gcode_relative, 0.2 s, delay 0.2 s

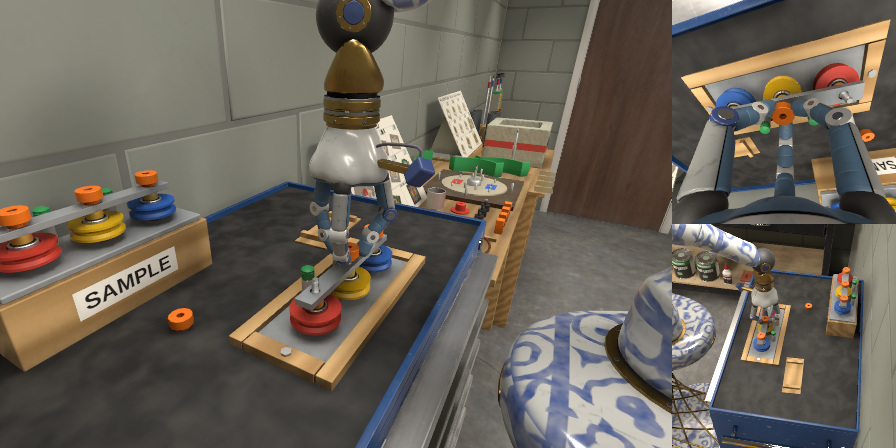R 429 58 75, 1 0 -100, 69 72 0, 19, tips 0 -19 146, 14 9 146, -13 10 146. Base. Camera 236 433 295, 44 -80 -41, -87 -49 1

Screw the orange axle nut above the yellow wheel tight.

G91 G1 X-0.7 Y-0.3 Z0.0 A0.5 B0.1 C-25.3 S4.4
